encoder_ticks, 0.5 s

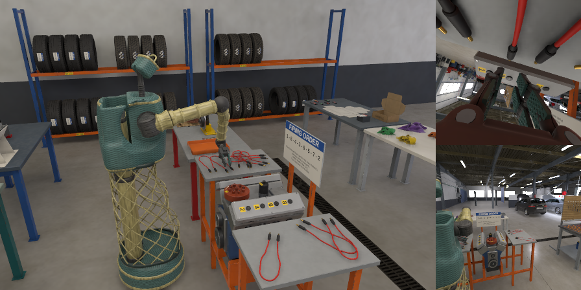R joints 104 -3 35 95 -80 -97 -5, 653 -105 72, -1 -89 -46, 100 0 -1, 28. Torso joints 822. Base. Camera -34 -2282 1128, 25 90 -37, 96 -27 -1
3234,2012,2442,3133,1143,946,1993,28,822,0,0,2048

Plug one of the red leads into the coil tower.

3202,1995,2423,3135,1109,972,2014,28,822,0,0,2048
